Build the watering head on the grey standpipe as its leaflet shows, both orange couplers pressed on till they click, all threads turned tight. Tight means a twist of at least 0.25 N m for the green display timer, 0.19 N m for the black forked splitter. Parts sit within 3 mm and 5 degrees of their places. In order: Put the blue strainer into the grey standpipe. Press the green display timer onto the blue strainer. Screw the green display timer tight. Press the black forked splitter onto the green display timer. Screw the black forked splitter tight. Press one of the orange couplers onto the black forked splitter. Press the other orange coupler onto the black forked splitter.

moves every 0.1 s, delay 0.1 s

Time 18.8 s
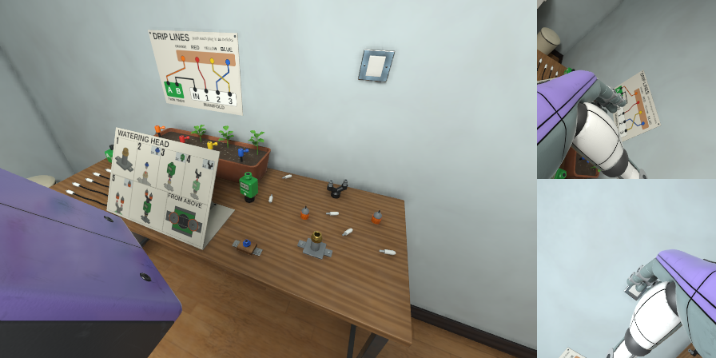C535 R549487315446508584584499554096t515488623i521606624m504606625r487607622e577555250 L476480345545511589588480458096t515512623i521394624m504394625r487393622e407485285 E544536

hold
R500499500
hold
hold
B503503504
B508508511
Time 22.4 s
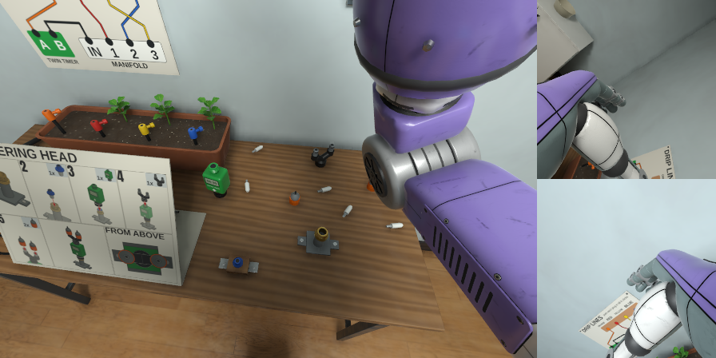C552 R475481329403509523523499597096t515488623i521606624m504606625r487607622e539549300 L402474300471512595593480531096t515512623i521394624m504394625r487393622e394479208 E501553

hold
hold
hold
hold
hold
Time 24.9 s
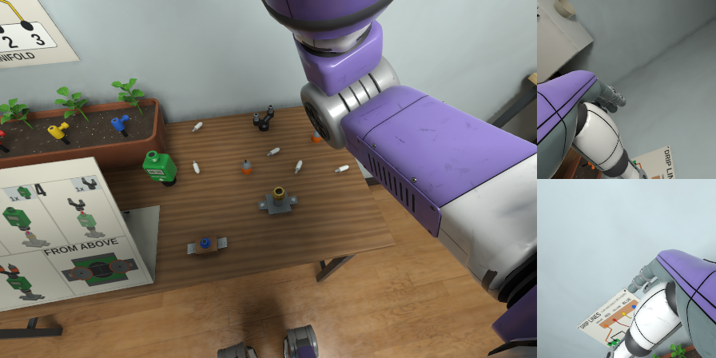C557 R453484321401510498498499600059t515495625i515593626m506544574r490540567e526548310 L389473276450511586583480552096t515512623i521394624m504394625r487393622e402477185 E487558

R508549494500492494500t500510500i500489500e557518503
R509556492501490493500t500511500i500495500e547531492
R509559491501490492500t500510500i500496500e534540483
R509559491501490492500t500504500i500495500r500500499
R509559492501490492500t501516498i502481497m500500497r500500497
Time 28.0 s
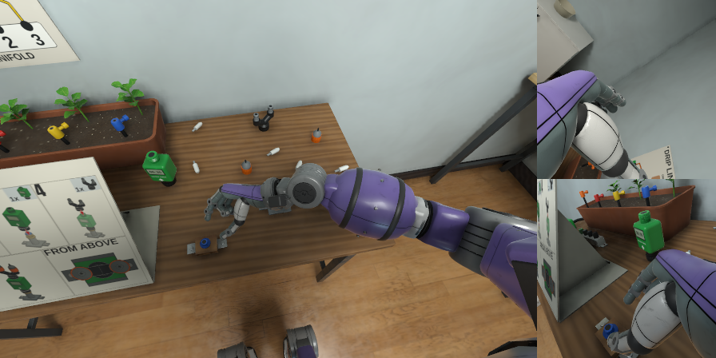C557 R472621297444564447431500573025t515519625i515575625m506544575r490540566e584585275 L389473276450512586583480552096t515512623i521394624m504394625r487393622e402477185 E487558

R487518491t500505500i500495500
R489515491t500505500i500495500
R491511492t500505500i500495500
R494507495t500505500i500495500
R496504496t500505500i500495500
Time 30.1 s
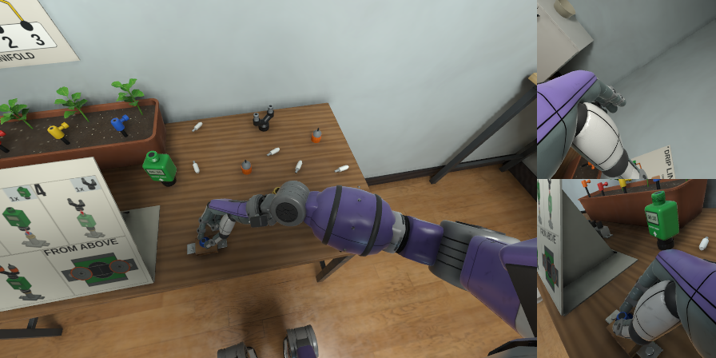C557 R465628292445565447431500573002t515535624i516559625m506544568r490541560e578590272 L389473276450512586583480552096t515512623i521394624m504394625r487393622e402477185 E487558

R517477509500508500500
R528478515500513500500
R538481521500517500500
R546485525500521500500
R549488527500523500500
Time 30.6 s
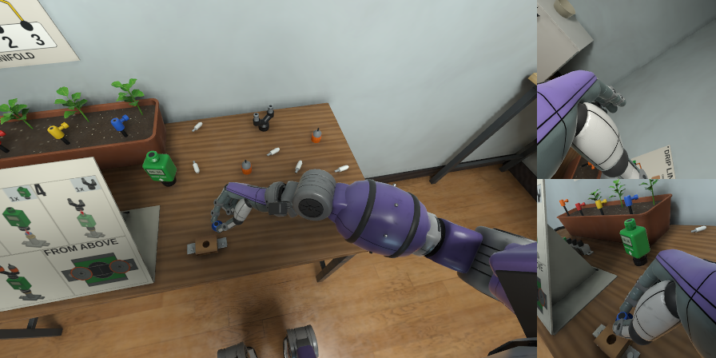C557 R476617299437565458445500584002t515535624i516559625m506544566r490542559e588587267 L389473276450511586583480552096t515512623i521394624m504394625r487393622e402477185 E487558

R549492528500523501500
R548494528500522500500e523488473
R543497526500520500500e517491477
R535499522500516500500e510495480
R525501516500511500500e505498485
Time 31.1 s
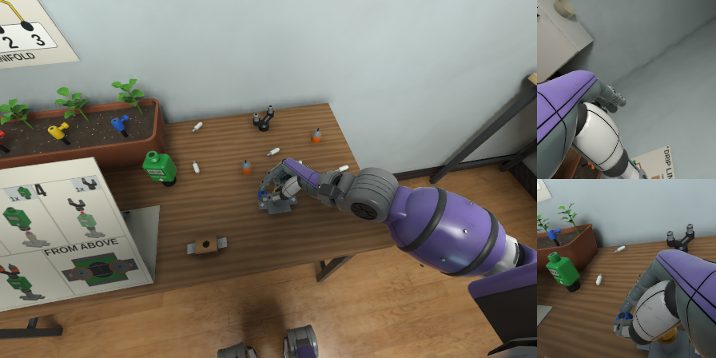C557 R499613313426565484479500598002t515535624i516559625m506544566r490542559e602581253 L389473276450511586583480551096t515512623i521394624m504394625r487393622e402477185 E487558

R516500510500507500500e502499491
R508501505500504500500e501501495
Re500501498
hold
hold
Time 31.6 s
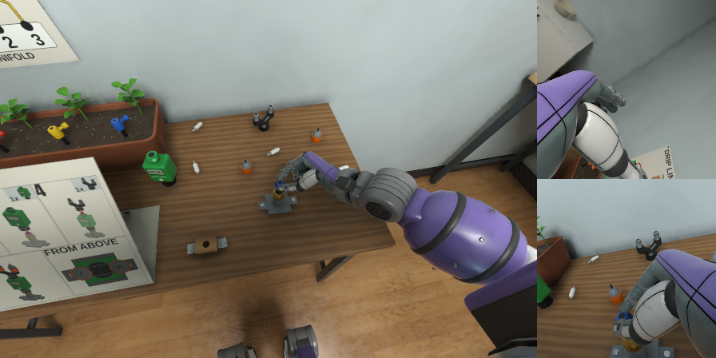C557 R509612319424565495494501600002t515535624i516559625m506544566r490542559e604580248 L389473276450512586583480552096t515512623i521394624m504394625r487393622e402477185 E487558

hold
R499502500500500499500
R498503500
R499504500
R500505500
R500506500
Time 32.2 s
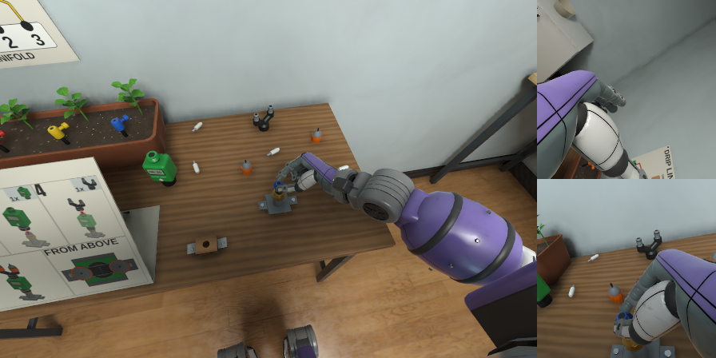C557 R508613319424565495494501600002t515535624i516559625m506544566r490542559e603581248 L389473276450512586583480552096t515512623i521394624m504394625r487393622e402477185 E487558

R500506500
R500505500
R500506500
R500506500
R500506500
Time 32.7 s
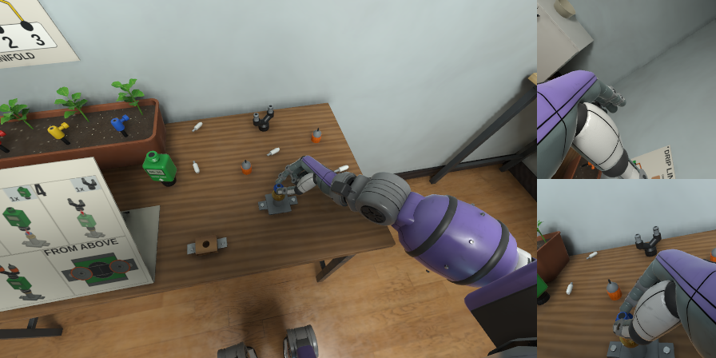C557 R508617319424565495494501600002t515535624i516559625m506544566r490542559e603581248 L389473276450512586583480552096t515512623i521394624m504394625r487393622e402477185 E487558

R500505499
R500505500
hold
R500501500
hold
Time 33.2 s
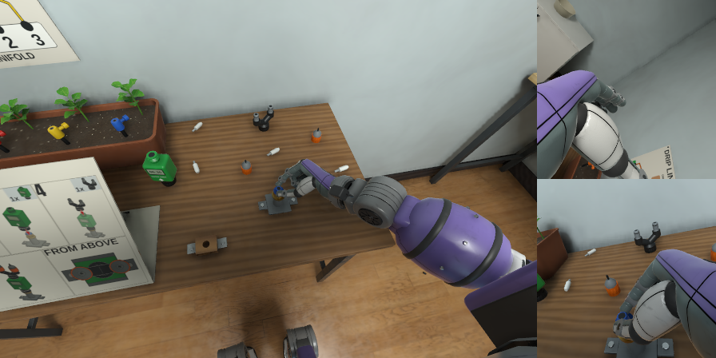C557 R508619319424565495494501600002t515535624i516559625m506544566r490542559e602582247 L389473276450512586583480552096t515512623i521394624m504394625r487393622e402477185 E487558

hold
Rt500505499
Rt499500500i500502501m500500503r500500501
Rt499485503i500516503m499498520r500496513
Rt500472502i502532502m498519548r499506543
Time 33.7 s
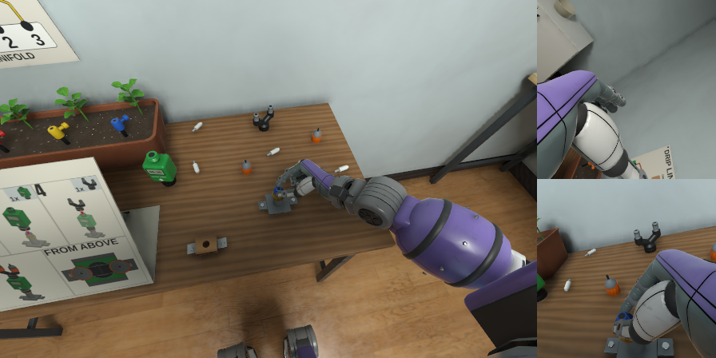C557 R508619319424565495494501600004t515534625i516561626m506544568r490541560e602582247 L389473276450512586583480552096t515512623i521394624m504394625r487393622e402477185 E487558

Rt500458498i502539498m497554553r498541560
Rt501467496i503521498m499556536r498561548
Rt500479496i504517496r499558519
Ri503507498m500517500
Ri502507498m500510499r500513498
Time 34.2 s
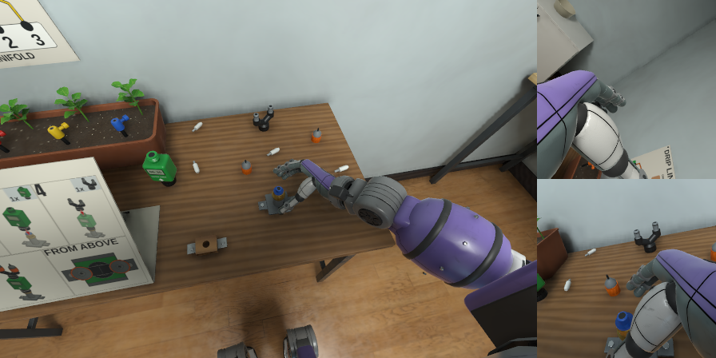C557 R508619319424565495494501600095t515489623i520601625m504597626r488598623e602582247 L389473276450512586583480552096t515512623i521394624m504394625r487393622e402477185 E487558

Ri501501500m500507500r500505499
Ri500501500m500504500
hold
hold
R501497500t500507502i500496501m500498500r500498500
R502493501t500510502i500491501m500492500r500493500
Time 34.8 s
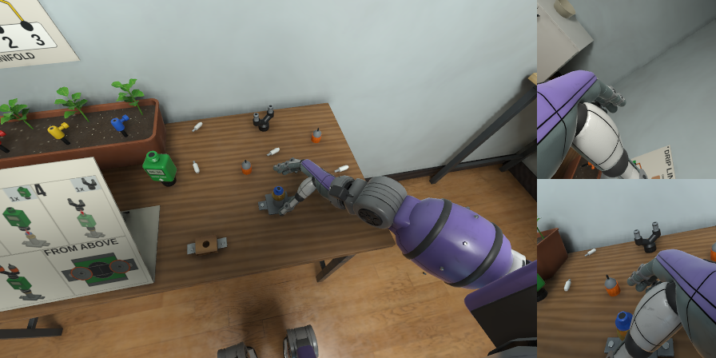C557 R508619319424565495494501600096t515488623i521605624m504606625r488606621e602582247 L389473276450512586583480552096t515512623i521394624m504394625r487393622e402477185 E487558

R502488501m500490500r500495500
R499483502t500505500i500495500m500495500r500495500
R486482506500501500500t501500500r500495500
R471484510500502500500t500505501i500496501m500499501
R454489512500503500500t500501500i500499500m500498500r500498500
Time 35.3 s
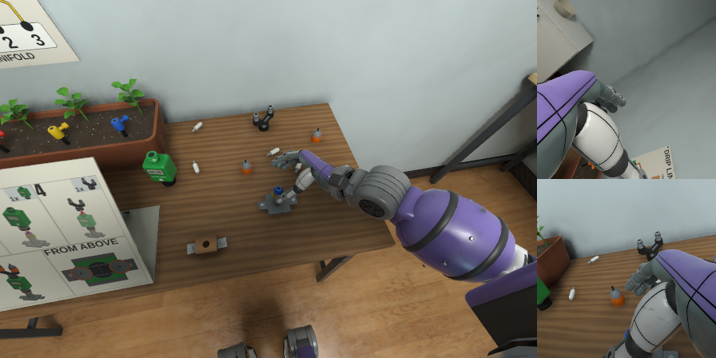C557 R505612321424565496495501600085t515497625i521596625m504598625r488597621e601582249 L389473276450511586583480552096t515512623i521394624m504394625r487393622e402477185 E487558

R443492514500503500500t500503500i500498500m500499500
R437493516500503500500t500503500i500498500m500499500e434530521
R435493517501504500500t500498500i500502500m500499500e432523521
R436494516501504500500
R437494515500503501500e439506521
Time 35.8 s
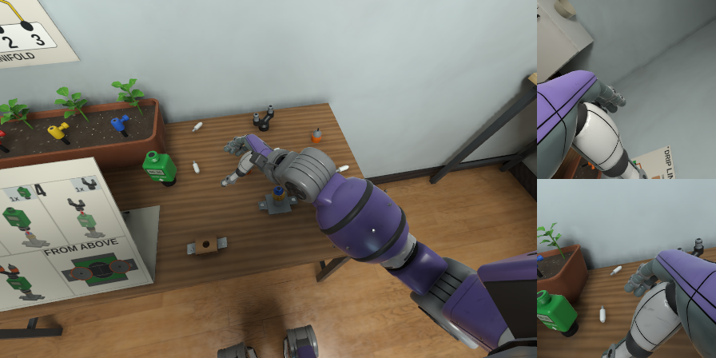C557 R478608328424565500500501600079t515501625i521593626m504596626r488597621e571598258 L389473276450512586583480552096t515512623i521394624m504394625r487393622e402477185 E487558

R441494514500503501500e452496530
R449495512500503500500e467489534
R465497509501503500500e479489527
R478498506e485492516
R491500503
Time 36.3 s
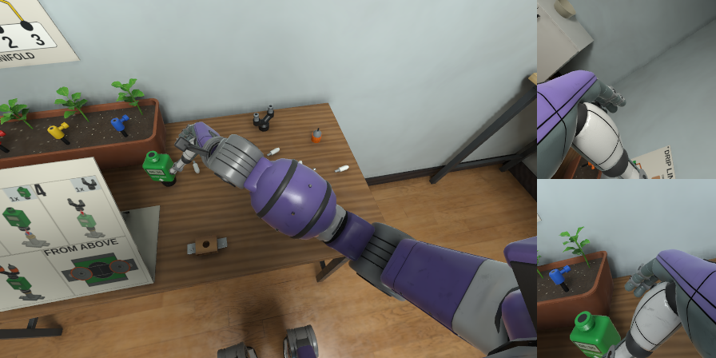C557 R449605335424565505506500600083t515498625i521596625m504596625r488597621e548596272 L389473276450512586583480552096t515512623i521394624m504394625r487393622e402477185 E487558

hold
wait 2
R500500500
R498501500t500503500i500496500m500495500r500495500
R496503500
R492508500i500496500m500495500r500495500
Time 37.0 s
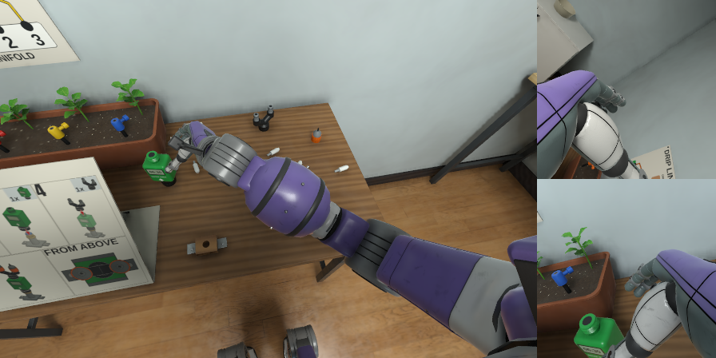C557 R447605336424564505506500600083t515498625i521596625m504595625r488596621e546595274 L389473276450512586583480552096t515512623i521394624m504394625r487393622e402477185 E487558

R487512500t500502500i500496500m500495500r500495500
R483515500t500502500i500496500m500495500r500495500
R482515501i500496500m500495500r500495500
R482514501t500502500i500495500m500495500r500495500
R484513501t500502499i500495500m500495500r499495500
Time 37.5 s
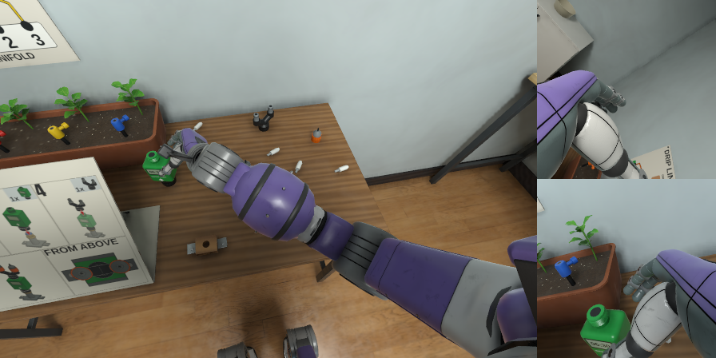C557 R441610336424564505506500600071t515502625i521589625m504587625r488588621e540595273 L389473276450512586583480552096t515512623i521394624m504394625r487393622e402477185 E487558

R487512501i500495500m500495500r499495500
R488510500t500503500i500495500m500495500r500495500
R490508500t500505500i500495500m500495500r500495500e492498502
R494506501t500506500i500495500m500495500r500495500e497497505
R497503501i500495500m500495500r500495500e500497505
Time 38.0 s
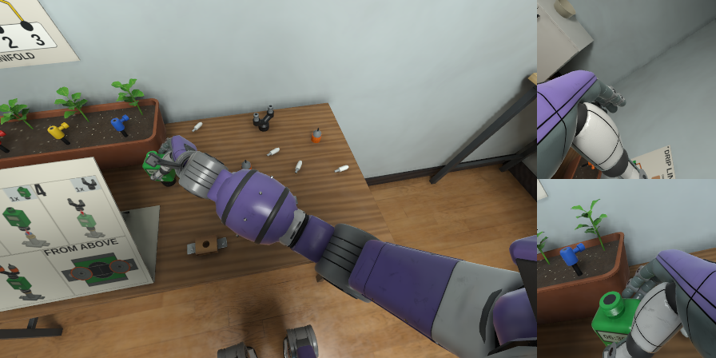C557 R433617336424564505506500600058t515506625i521580625m504578625r487579621e533594272 L389473276450512586583480552096t515512623i521394624m504394625r487393622e402477185 E487558

Rt500505500i501495500m500495500r500495500
Rt500505500i501495500m500499500r500495500
Rt500506500i500495500r500495500
Rt500505500i500495500r500495500
Rt500502500i500499500m500499500r500499500
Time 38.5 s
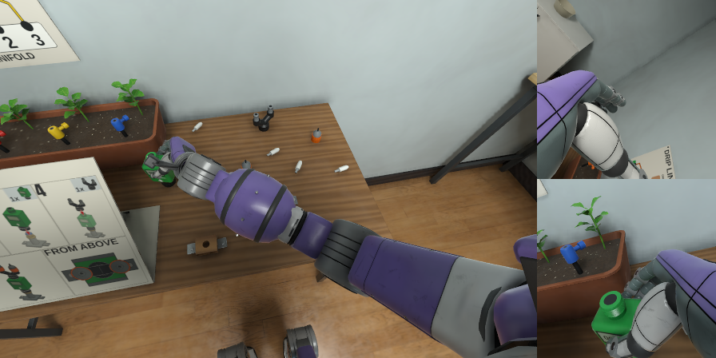C557 R432618337424564505506500600045t515513624i521574626m504574626r487573622e533594273 L389473276450512586583480552096t515512623i521394624m504394625r487393622e402477185 E487558

Rt500512499i500494499m500496499r500498500
Rt501523496i499488497m500493498r500497499
Rt502530493i499484496m500492498r501495499
R500498500
R500495500t502530492i500482495m500491497
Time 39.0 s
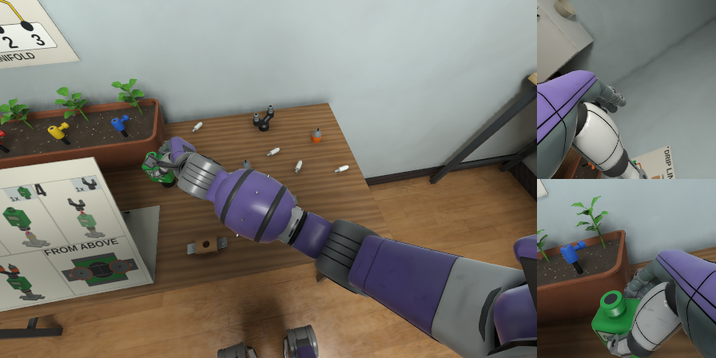C557 R432618337424564505506500600041t515516624i521572625m504572625r487571622e533594273 L389473276450512586583480552096t515512623i521394624m504394625r487393622e402477185 E487558

R503488500500498500500
R509479499500494500500
R519472498500488501500t501529493m500491498
R531468497500481501500
R543468494499477500500
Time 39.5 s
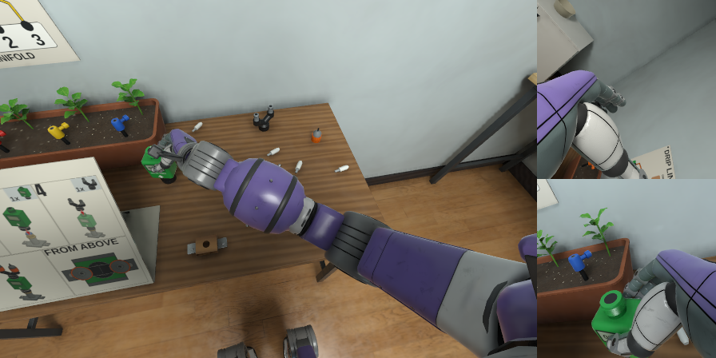C557 R436610336423564498498500600040t516516624i521572625m504572625r488571622e540592278 L389473276450511586583480552096t515512623i521394624m504394625r487393622e402477185 E487558

R552469492499476500500e571467534
R557473491500478501500e571462526
R561476490500480501500
R562479489499482500500
R560481490499483500500
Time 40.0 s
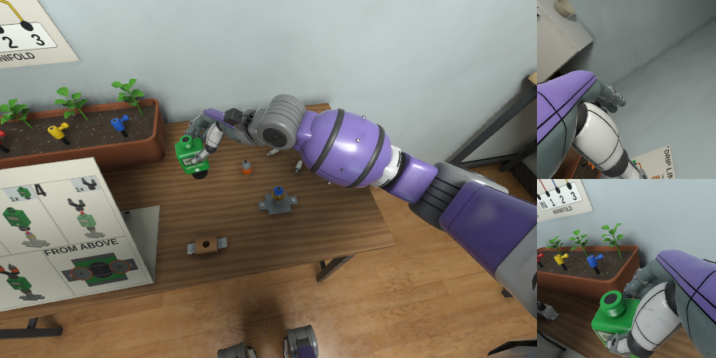C557 R460597331429564472463500593040t516516624i521571625m504571625r488571622e575577291 L389473276450511586583480551096t515512623i521394624m504394625r487393622e402477185 E487558

R562487490499483500500
R561496489499484501500
R557505488499485501500
R551511489500486501500
R540512491500489500500
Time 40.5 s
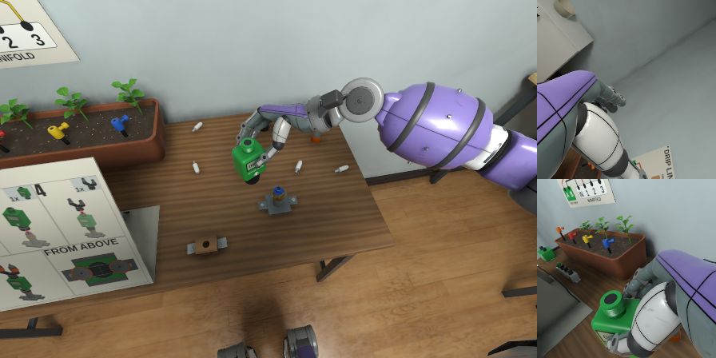C557 R494592324441564451436500577040t516516624i521571625m504571625r488571622e599563285 L389473276450511586583480551096t515512623i521394624m504394625r487393622e402477185 E487558

R527509494499493500500
R516506497
hold
R502501500500499500500
hold
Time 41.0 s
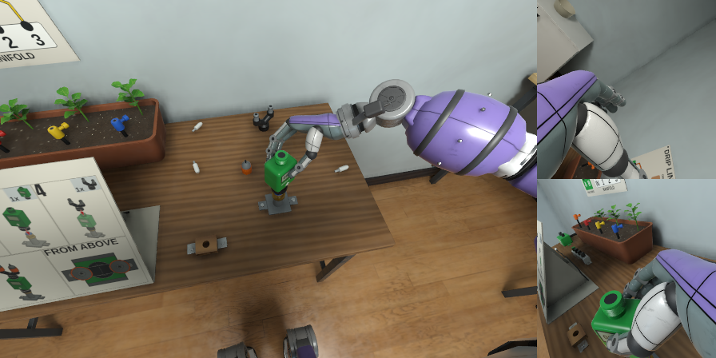C557 R507596321446563444428500570040t516516624i521571625m504571625r488571622e604561280 L389473276450512586583480552096t515512623i521394624m504394625r487393622e402477185 E487558

Rt500530492r500495499
hold
R499500500500499500500
R499501500501497500500
R499503500501497500500
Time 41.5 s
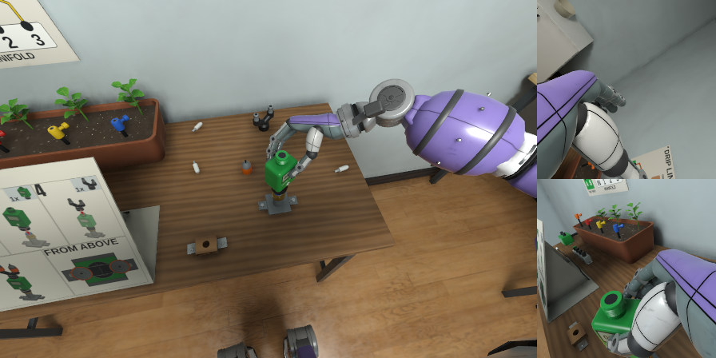C557 R507596321447563444427500569040t515516624i521571625m504571625r487571622e604562280 L389473276450512586583480552096t515512623i521394624m504394625r487393622e402477185 E487558

R499505500501498500500
R500506500
R501506500
R500505500
R500505500
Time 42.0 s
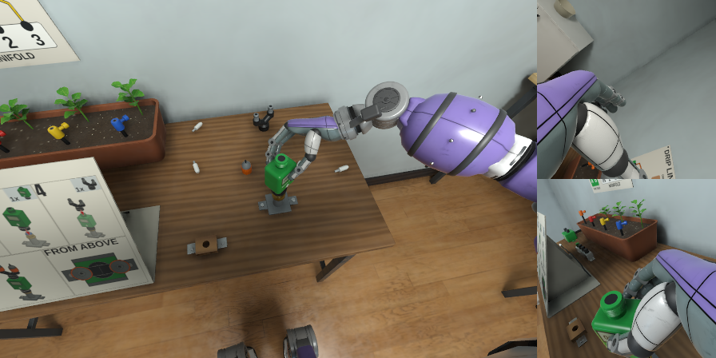C557 R507599321449564443425499566040t515516624i521571625m504571625r487571622e603563281 L389473276450512586583480552096t515512623i521394624m504394625r487393622e402477185 E487558

R500505500
R500505500
R500505500
R500505500
R500505500
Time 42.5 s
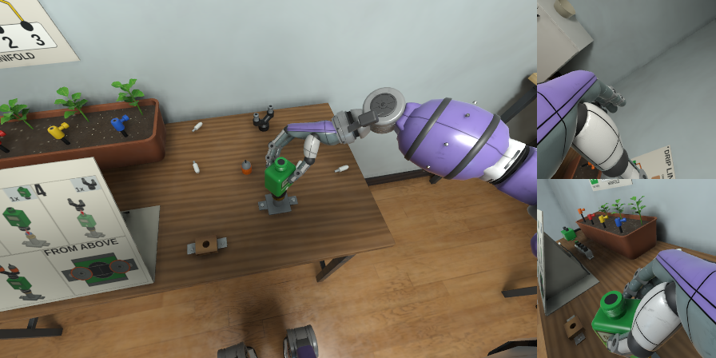C557 R507602321449564443425499566040t515516624i521571625m504571625r487571622e602564280 L389473276450512586583480552096t515512623i521394624m504394625r487393622e402477185 E487558

R500506500
R500506500
R500507500
R500500500
hold
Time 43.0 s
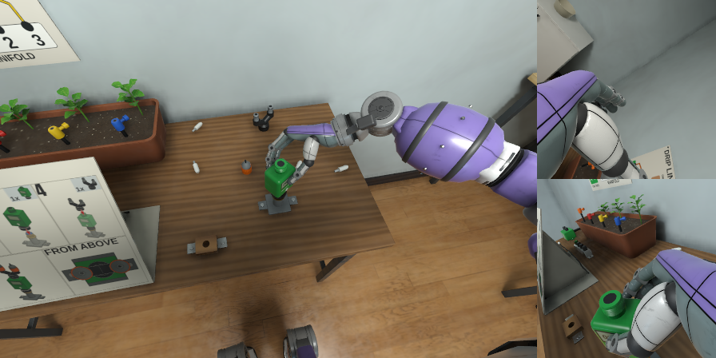C557 R507603321448564443425499566040t516516624i522571625m504571625r487570622e601566280 L389473276450511586583480552096t515512623i521394624m504394625r487393622e402477185 E487558

hold
hold
hold
hold
R502500499500507500500
R503501498500516500500
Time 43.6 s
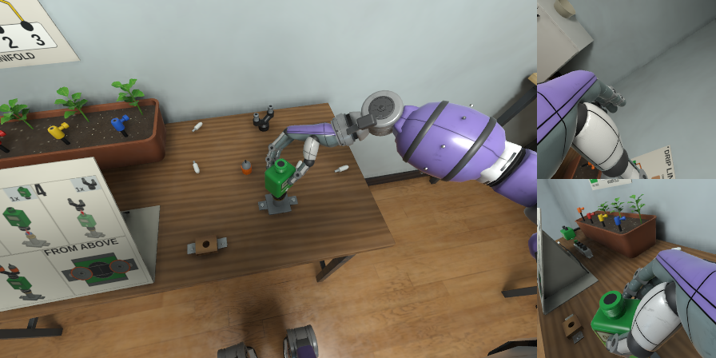C557 R507603321448564444426499567040t516516624i521571625m504571625r487570622e602565280 L389473276450512586583480552096t515512623i521394624m504394625r487393622e402477185 E487558

R504501498500523499500
R504501497500527499500
R504501497500525500500t499531492m501492498
R503501497499520501500
R501501497499518501500e505509480
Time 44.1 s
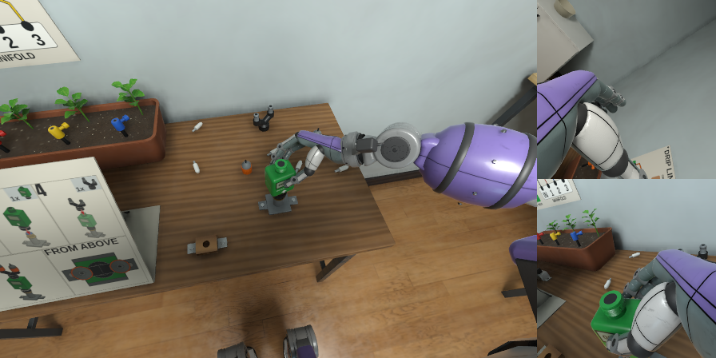C557 R508603321430565469459499591040t516516624i522571625m505571625r487571622e611558272 L389473276450511586583480552096t515512623i521394624m504394625r487393622e402477185 E487558

R501501496500518500500
R501500497500518500500
R501500498500513500500
hold
R501501500
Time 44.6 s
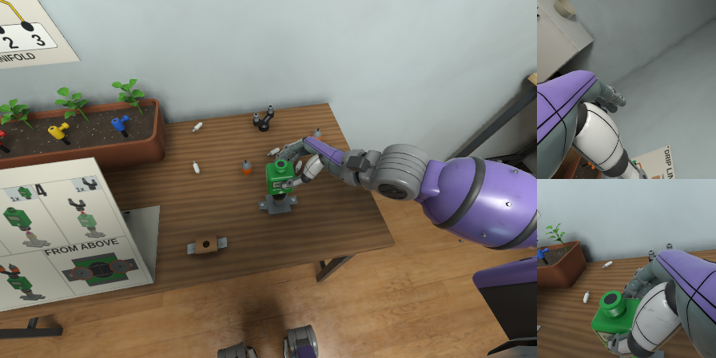C557 R508603320424564489485499599040t515516624i521571625m505572626r487571622e612566261 L389473276450512586583480552096t515512623i521394624m504394625r487393622e402477185 E487558

hold
Rt499526495i499486497m500493498
R499499500501500494500t499511499i500494499m500497499r500498499
R498498500502500486500t500499500i500501500m500501500r500501500
R497497500503500480500m500501500
R496495499504501476500t500499500i500502500m500502500r500502500
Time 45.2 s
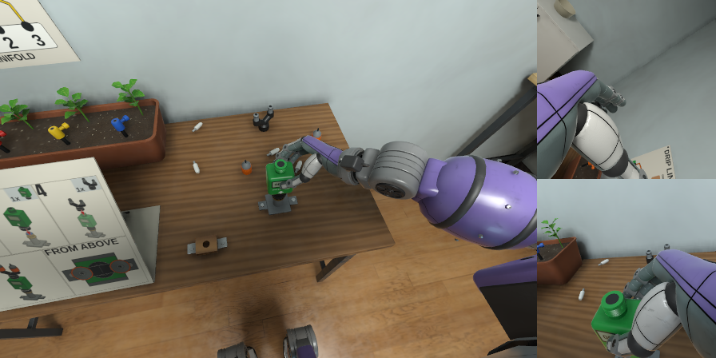C557 R508603320428569489485499599041t515515625i521572626m505572626r487571622e610568262 L389473276450511586583480552096t515512623i521394624m504394625r487393622e402477185 E487558

R495494499504501473500t500499500i500502500m500502500r500503500
R494494499504500469500t500496500i500505500m500505500r500505500
R493495500505499464500t500493500i500510500m500510500r500511500
R492495500505499461500t500489500i500514500m500514500r500515500
R489495501504499472500t500490500i500514500m499514500r500515500
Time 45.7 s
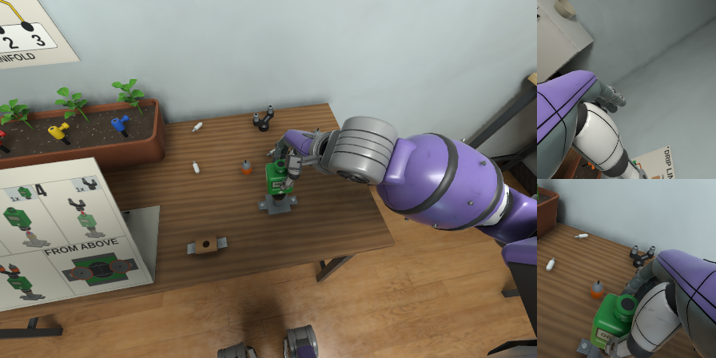C557 R507602320475597497485500599053t515510625i522578626m505578626r487578622e593577277 L389473276450511586583480552096t515512623i521394624m504394625r487393622e402477185 E487558

R486497502502498487500t500494500e469501523
R483500505500497497500
R479500510500496500500
R478500517500496500500
R482500524500497500500
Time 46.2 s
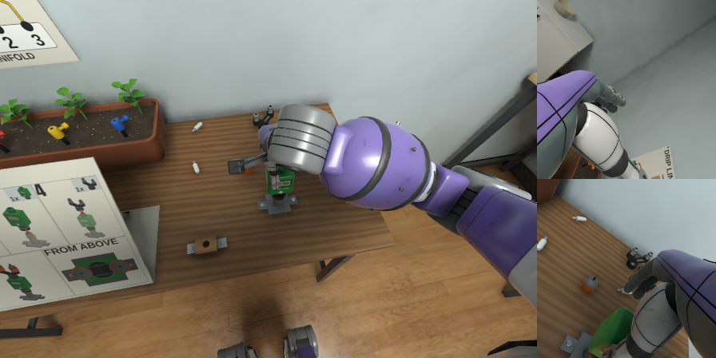C557 R501601323500600500482500598077t515501625i522592626m504592626r487593622e576578289 L389473276450511586583480552096t515512623i521394624m504394625r487393622e402477185 E487558

R492500530500497500500t500503500m500500499
R503500531500497500500t500504500
R515500526501497501500
R524500519501497501500t498503500
R530501508500497500500t497502500
